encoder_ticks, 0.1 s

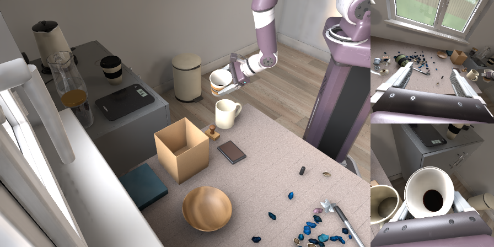R joints 84 48 36 110 10 -63 150, 66 -607 121, -9 -76 -65, -87 -26 42, 75. L joints 0 -4 61 113 -61 -68 -164, 397 9 338, 51 -81 -29, -82 -56 10, 94. Torso joints 785. Camera 1016 -577 781, -72 -14 -68, -15 99 -5
3006,2589,2463,3295,2166,1329,3757,75,2053,2000,2745,3329,1349,1276,180,94,785

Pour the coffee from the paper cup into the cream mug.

2987,2591,2466,3294,2201,1313,3734,74,2053,2000,2745,3329,1349,1276,180,94,785
